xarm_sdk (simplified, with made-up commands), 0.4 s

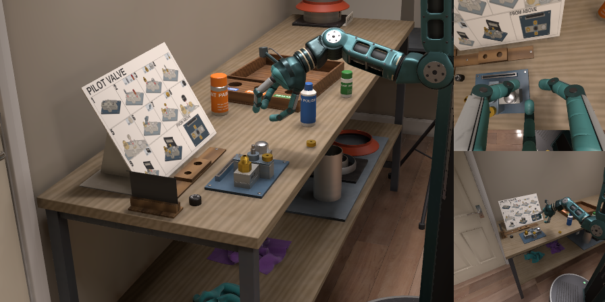R 388 -229 988, 44 -33 -84, -90 -21 -38, 39, tips 0 -28 152, 24 14 152, -24 14 152. Base. Camera 1125 1338 1636, -34 -85 -40, -92 38 -3
arm.set_servo_cartesian([388.5, -228.7, 987.8, -155.4, -22.7, -86.6])
arm.set_gripper_position(223)
arm.move_thumb(0.0, -27.8, 152.5)
arm.move_index(23.8, 13.8, 152.3)
arm.move_middle(-24.1, 13.9, 152.0)
base.move(0.0, 0.0, 0.0)

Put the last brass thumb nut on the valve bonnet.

arm.set_servo_cartesian([385.0, -228.2, 989.3, -155.2, -22.7, -86.7])
arm.set_gripper_position(226)
arm.move_thumb(0.0, -27.2, 151.8)
arm.move_index(24.3, 13.7, 152.4)
arm.move_middle(-23.8, 13.5, 151.5)
base.move(-0.3, 0.0, 0.9)
